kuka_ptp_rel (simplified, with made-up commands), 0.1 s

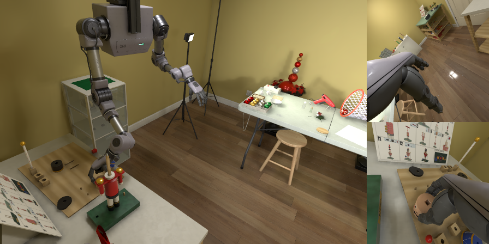R joints 10 2 54 -36 -79 142, 399 -416 48, 21 -15 -97, -57 -82 0, 46, tips 15 13 124, 23 74 126, 5 74 125, -11 40 60, -27 38 55. L joints -38 22 132 0 -52 15, 306 344 240, 10 12 -99, -99 6 -9, 96, tips 15 12 123, 26 -105 124, 5 -106 125, -16 -106 122, -40 -102 103. Torso joints 774. Base. Camera 1222 -704 898, -60 62 -51, 68 73 7

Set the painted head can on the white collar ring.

R: PTP_REL {A1 -0.17, A2 0.01, A3 0.66, A4 0.07, A5 -0.39, A6 -0.30}
R: GRIP(31.5)
